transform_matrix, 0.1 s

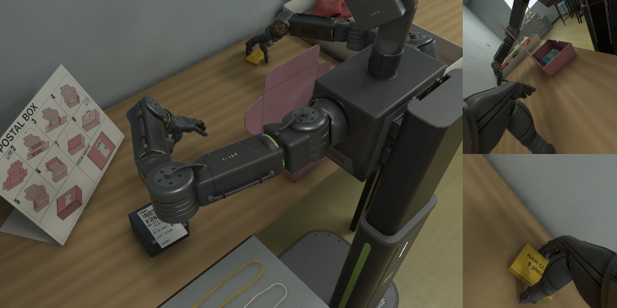R 691 -265 15, 0 0 -100, 98 20 0, 74, tips 13 -4 105, 18 83 106, 3 83 105, -10 84 102, -24 84 88. L 398 298 143, 0 -3 -100, 1 100 -3, 81, tips 12 25 95, 17 -104 97, 3 -104 96, -11 -104 93, -24 -100 76. Base. Camera -332 794 1076, 50 -45 -74, -67 -75 1
right matrix: -0.202 0.979 0.000 0.691 0.979 0.202 0.000 -0.265 0.000 0.000 -1.000 0.015; gripper: 0.074; thumb: 0.013 -0.004 0.105; index: 0.018 0.083 0.106; middle: 0.003 0.083 0.105; ring: -0.010 0.084 0.102; little: -0.024 0.084 0.088
left matrix: -1.000 0.015 -0.003 0.398 0.015 0.999 -0.029 0.298 0.002 -0.029 -1.000 0.143; gripper: 0.081; thumb: 0.012 0.025 0.095; index: 0.017 -0.104 0.097; middle: 0.003 -0.104 0.096; ring: -0.011 -0.104 0.093; little: -0.024 -0.100 0.076
base: 0.000 0.000 0.000

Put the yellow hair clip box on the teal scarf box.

right matrix: -0.202 0.979 0.000 0.691 0.979 0.202 0.000 -0.266 0.000 0.000 -1.000 0.015; gripper: 0.067; thumb: 0.013 0.002 0.105; index: 0.018 0.078 0.106; middle: 0.003 0.077 0.105; ring: -0.010 0.078 0.102; little: -0.024 0.080 0.090
left thumb: 0.012 0.026 0.095; index: 0.018 -0.106 0.094; ring: -0.011 -0.105 0.093; little: -0.025 -0.101 0.075
